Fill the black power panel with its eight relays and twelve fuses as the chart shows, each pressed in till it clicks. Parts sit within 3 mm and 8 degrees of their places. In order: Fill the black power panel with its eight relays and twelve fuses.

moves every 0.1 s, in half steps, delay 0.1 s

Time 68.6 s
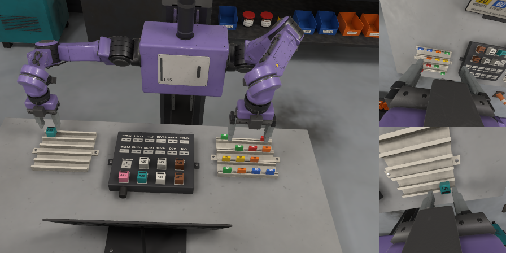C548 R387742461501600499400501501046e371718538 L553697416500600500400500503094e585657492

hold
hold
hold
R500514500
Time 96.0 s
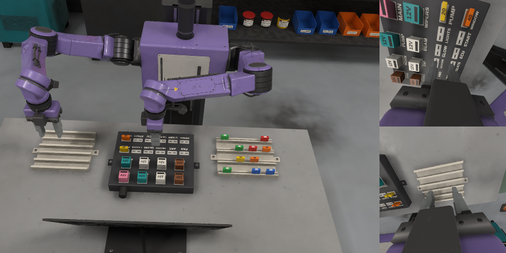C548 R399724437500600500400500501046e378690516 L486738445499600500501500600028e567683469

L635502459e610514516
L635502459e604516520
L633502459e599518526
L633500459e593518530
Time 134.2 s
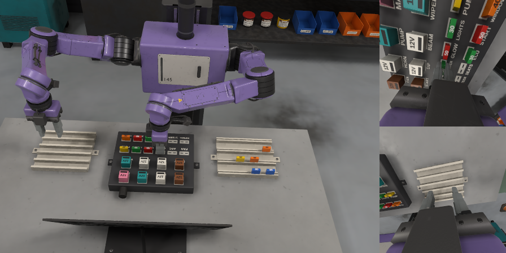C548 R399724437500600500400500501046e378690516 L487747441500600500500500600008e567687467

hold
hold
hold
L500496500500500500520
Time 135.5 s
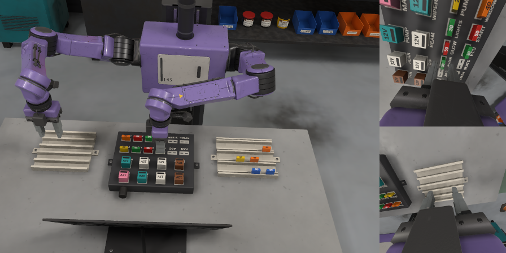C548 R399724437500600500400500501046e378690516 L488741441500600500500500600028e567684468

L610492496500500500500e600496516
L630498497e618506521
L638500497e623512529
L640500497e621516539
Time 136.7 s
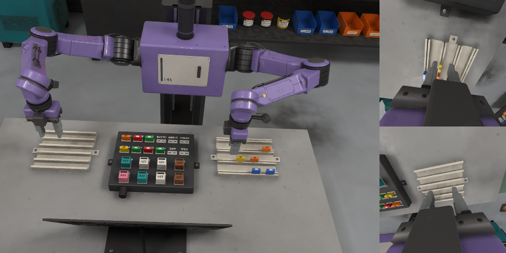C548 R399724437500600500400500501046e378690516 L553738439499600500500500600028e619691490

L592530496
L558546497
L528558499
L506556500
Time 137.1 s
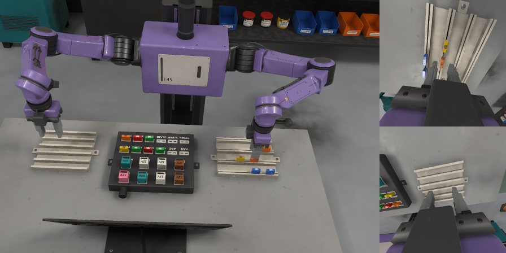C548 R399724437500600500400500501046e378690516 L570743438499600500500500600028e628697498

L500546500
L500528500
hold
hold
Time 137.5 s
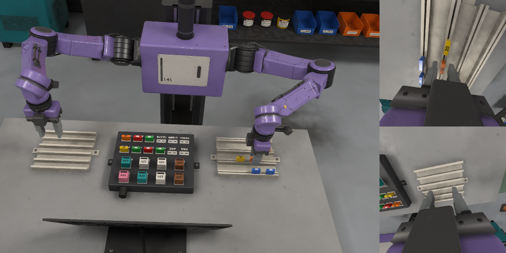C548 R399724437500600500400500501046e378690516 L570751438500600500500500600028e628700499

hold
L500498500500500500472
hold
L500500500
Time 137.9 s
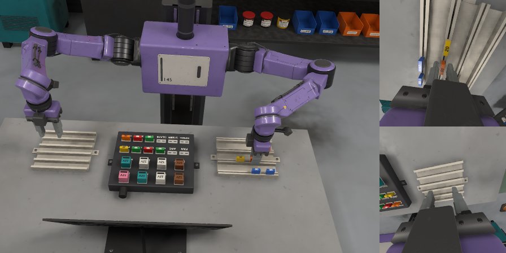C548 R399724437500600500400500501046e378690516 L570752439500600500500500600009e629700499

hold
L500496500
L500476500
L498454500
L494432500
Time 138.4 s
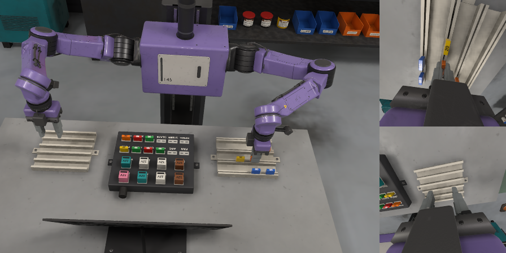C548 R399724437500600500400500501046e378690516 L570750438500600500500500600008e628700499

L484426504e488476490
L456432509
L422448516
L392468518
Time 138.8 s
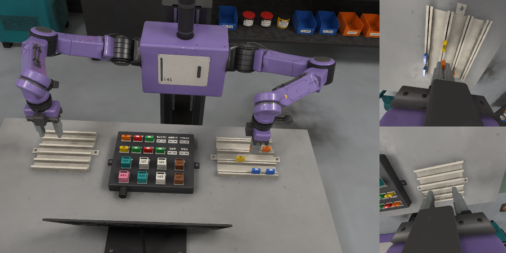C548 R399724437500600500400500501046e378690516 L566738439500600500500500600008e627696498

L376486523
L370496523e437466443
L369500525e429470442
L369502525e423472444
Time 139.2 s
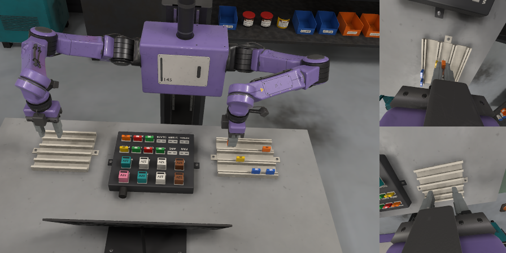C548 R399724437500600500400500501046e378690516 L545735443501600500500500600008e617688489

L369502525e413470446
L367500525e407472450
L366500525e401476454
L366500525e397478460
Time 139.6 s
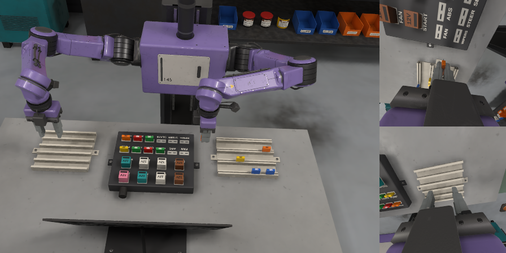C548 R399724437500600500400500501046e378690516 L523735447501600501500499600008e602682479

L368500523e393482466
L372502523e391486472
L378508523e396494478
L396518518e410502484
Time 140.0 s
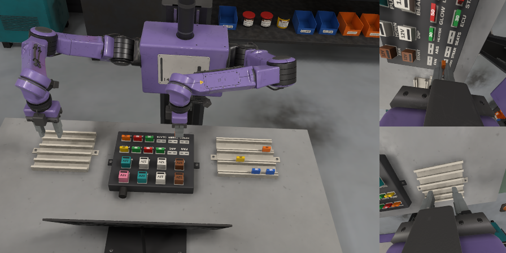C548 R399724437500600500400500501046e378690516 L500735452501600501500499600008e583679473

L420528514e430510485
L452534507
L480534502
L496524500
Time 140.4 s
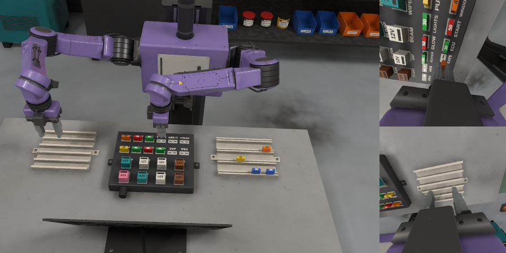C548 R399724437500600500400500501046e378690516 L487740454501600500500500600008e569679471

hold
hold
hold
L500506500
L502512500
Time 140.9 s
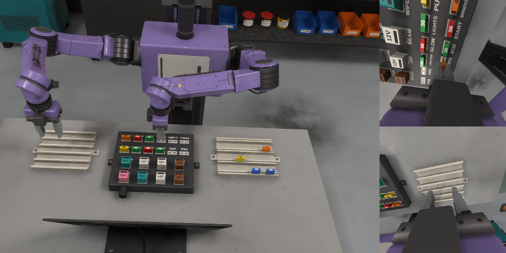C548 R399724437500600500400500501046e378690516 L487742454500600500500500600008e569681470

L502522500
L502528500
L500530500
L500534500
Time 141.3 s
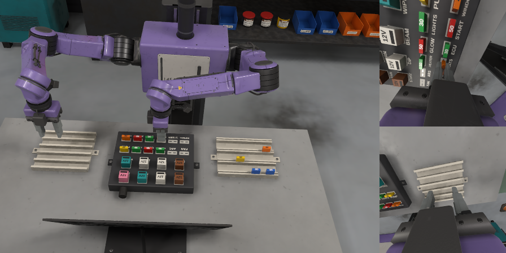C548 R399724437500600500400500501046e378690516 L487745454500600500500500600008e569682469

L500528500
hold
L500508500e502510496
L500500500
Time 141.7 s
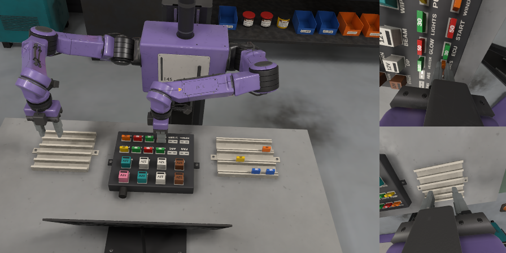C548 R399724437500600500400500501046e378690516 L487747454500600500500500600008e569682469

hold
hold
hold
hold
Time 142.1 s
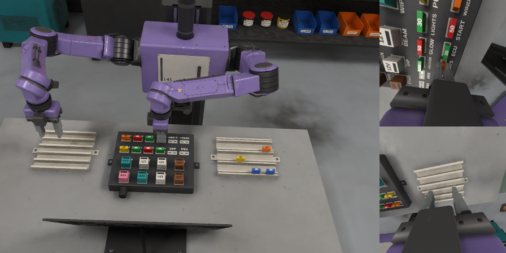C548 R399724437500600500400500501046e378690516 L487747454500600500500500600008e569683469

hold
L500500500500500500520
hold
hold
hold
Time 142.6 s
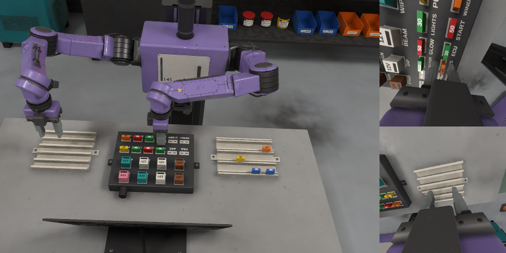C548 R399724437500600500400500501046e378690516 L487747454500600500500500600028e569683469

L500494500
L500474500
L504454500
L518450496
L540462487e536488509
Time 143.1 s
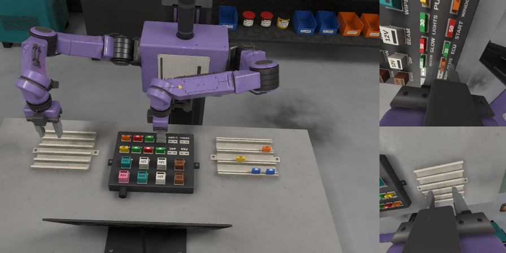C548 R399724437500600500400500501046e378690516 L487742454500600500500500600028e569681470

L570480477e562502507
L595492466e584512508
L613498462e596514514
L621500461e600518520
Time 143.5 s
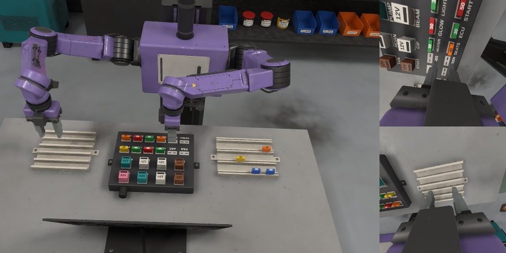C548 R399724437500600500400500501046e378690516 L499738450500600500500500600028e578680471

L623502461e599520526
L623502461e593522530
L623502459e587524534
L623500459e581522538
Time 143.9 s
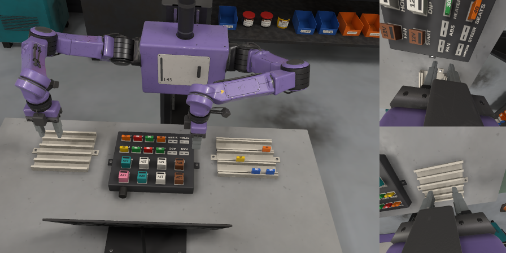C548 R399724437500600500400500501046e378690516 L520738443499600500500500600028e596684475

L625502459e577526540
L625500459e569526541
L625500459e563528541
L623500457e557526541
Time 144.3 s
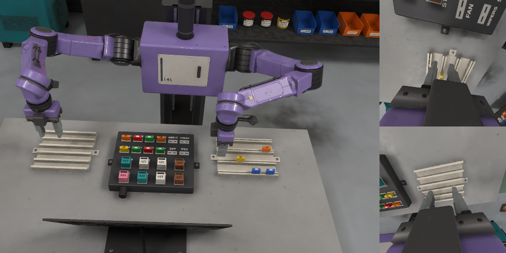C548 R399724437500600500400500501046e378690516 L542738436499600500501500600028e610688482

L621504459e549526537
L615508462e543528533
L599518468
L579530474
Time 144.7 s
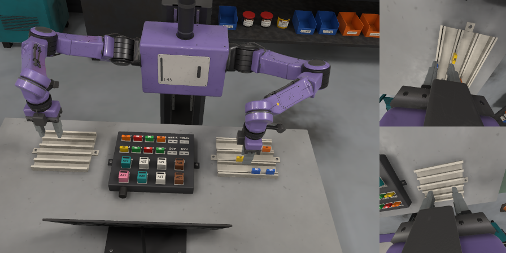C548 R399724437500600500400500501046e378690516 L562739429500600500501500600028e619693489

L548546483
L522558492
L506556498
L500546500
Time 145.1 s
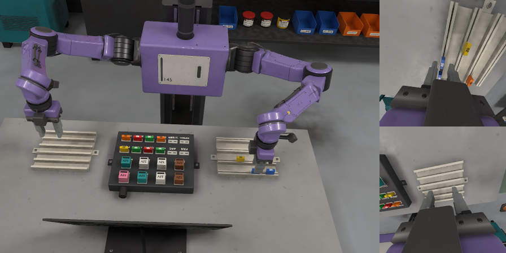C548 R399724437500600500400500501046e378690516 L570747426500600501500499600028e622697491

L500526500
hold
hold
hold
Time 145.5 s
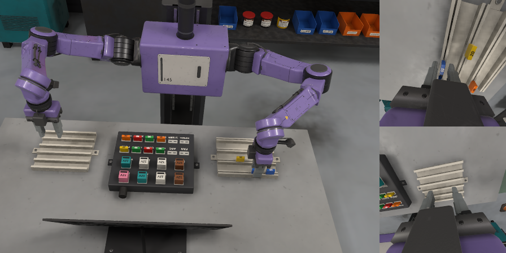C548 R399724437500600500400500501046e378690516 L570752426500600500500500600028e623699491

L500500500500500500472
hold
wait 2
L500496500
L500476500
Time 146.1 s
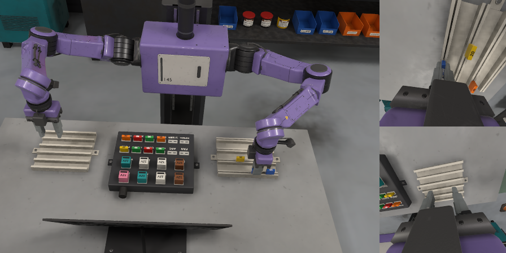C548 R399724437500600500400500501046e378690516 L570752426500600500500500600008e623699491

L498452502
L494432502
L484426504e488474494
L454432509
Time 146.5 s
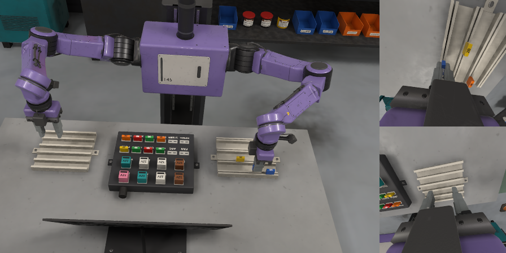C548 R399724437500600500400500501046e378690516 L570745426500600500500500600008e622697491

L422446516
L392468522
L374486525e445468459
L369498527e439478453
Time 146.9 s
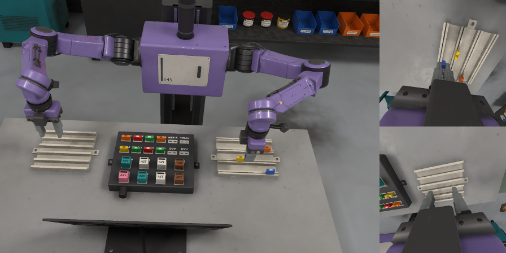C548 R399724437500600500400500501046e378690516 L559735428500600500500500600008e617691488

L367500527
L369500527
L367500527e417476458
L367500527e411480460
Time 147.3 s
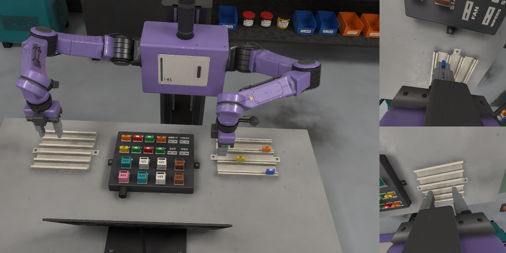C548 R399724437500600500400500501046e378690516 L536735433501600500500499600008e605686480

L367500527e407484462
L371502527e405484468
L376508525e405488474
L396518522e420498480
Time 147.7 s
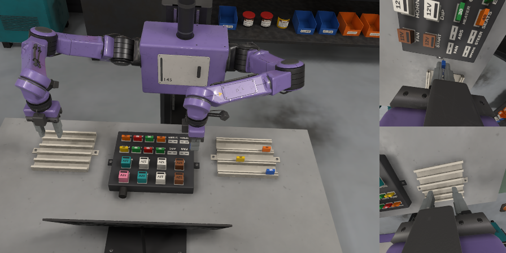C548 R399724437500600500400500501046e378690516 L513735438501600501500499600008e589682473

L418526516e438508483
L452534509
L478534502
L496524500
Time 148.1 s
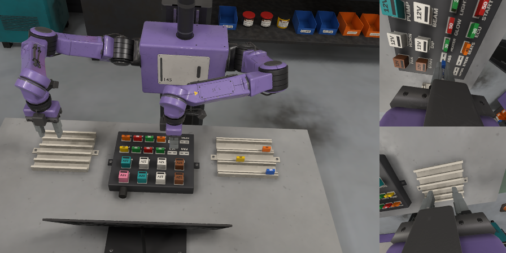C548 R399724437500600500400500501046e378690516 L498739441501600501500499600008e576682470

hold
hold
hold
L502506500
L502512500
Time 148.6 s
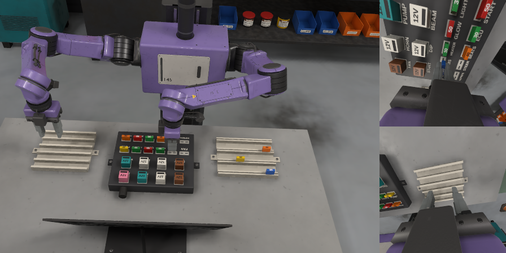C548 R399724437500600500400500501046e378690516 L497742441500600500500500600008e576684469

L502522500
L502528500
L500532500
L500534500
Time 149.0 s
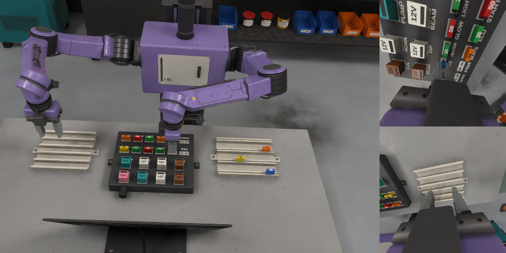C548 R399724437500600500400500501046e378690516 L497744441500600500500500600008e576685469

L500528500
L500522500
L500508500e502510496
L500500500
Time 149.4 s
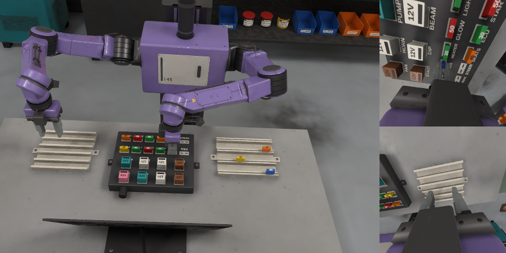C548 R399724437500600500400500501046e378690516 L497747441500600500500500600008e576686468

L500498500
hold
hold
hold
hold
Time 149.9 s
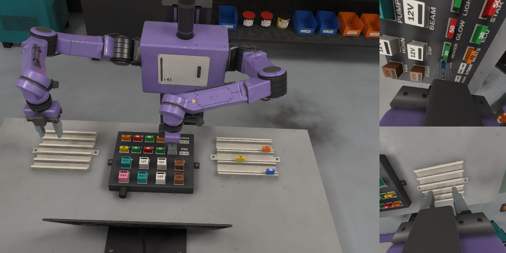C548 R399724437500600500400500501046e378690516 L497747441500600500500500600008e577686468

L500498500500500500520
hold
hold
hold
L500488500
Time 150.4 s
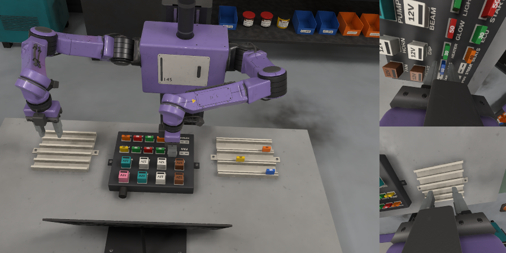C548 R399724437500600500400500501046e378690516 L497746441500600500500500600028e576686468

L500464500
L510450500
L528454497
L558472491e548494513
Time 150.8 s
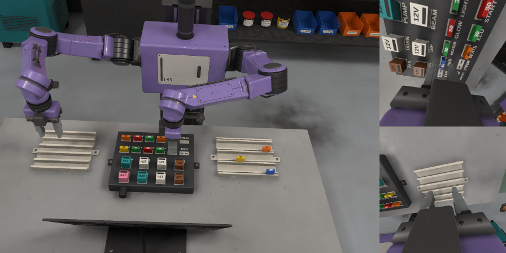C548 R399724437500600500400500501046e378690516 L498741441500600500500500600028e576683469

L586488484e572506516
L608496480500500500500e588514520
L620500479e597516528
L626500479e597518534
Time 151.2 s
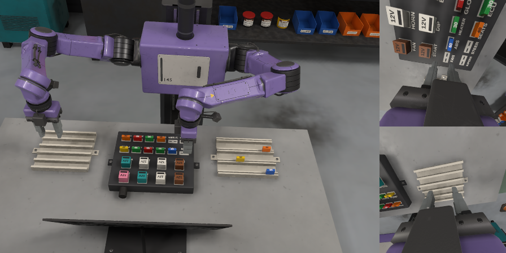C548 R399724437500600500400500501046e378690516 L513738438500600500500500600028e587683472

L628500479e591520538
L628500479e585522542
L626500477e579522544
L626500477e573524546
